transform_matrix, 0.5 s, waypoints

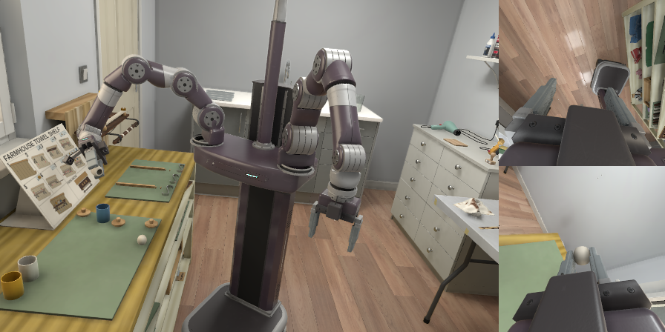R 503 -275 292, 54 81 -22, 44 -5 90, 29. L 338 415 250, 0 0 -100, 0 -100 0, 94. Base. Camera 1152 579 739, -83 -43 -37, -50 86 10
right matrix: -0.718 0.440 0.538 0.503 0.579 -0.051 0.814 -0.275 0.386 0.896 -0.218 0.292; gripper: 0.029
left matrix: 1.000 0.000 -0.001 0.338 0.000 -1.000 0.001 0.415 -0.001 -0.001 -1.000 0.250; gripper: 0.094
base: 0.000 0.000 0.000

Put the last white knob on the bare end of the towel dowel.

right matrix: -0.794 0.344 0.502 0.498 0.532 -0.007 0.847 -0.273 0.294 0.939 -0.178 0.298; gripper: 0.000
left matrix: 1.000 0.000 0.000 0.338 0.000 -1.000 0.002 0.415 0.000 -0.002 -1.000 0.250
